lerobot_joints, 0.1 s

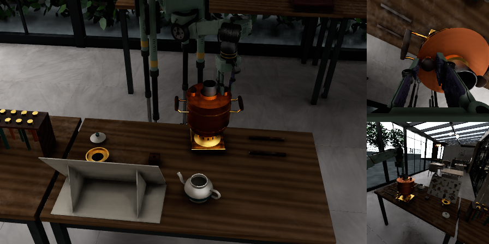R joints -35 109 75 70 -104 -110 138, 800 -22 311, 0 0 -100, 4 -100 0, 33. Torso joints 617. Base. Camera 2011 -619 1243, -73 25 -64, 32 95 0
{"j1.pos": -35.2, "j2.pos": 109.4, "j3.pos": 74.8, "j4.pos": 69.8, "j5.pos": -104.0, "j6.pos": -110.2, "j7.pos": 138.2, "grip.pos": 27, "t1.pos": 617.3, "forward.pos": 0.0, "left.pos": 0.0, "turn_left.pos": 0.0}

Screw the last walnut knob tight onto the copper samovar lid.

{"j1.pos": -35.5, "j2.pos": 110.8, "j3.pos": 76.8, "j4.pos": 69.2, "j5.pos": -105.7, "j6.pos": -108.9, "j7.pos": 109.6, "grip.pos": 27, "t1.pos": 616.5, "forward.pos": 0.0, "left.pos": -0.1, "turn_left.pos": 0.0}
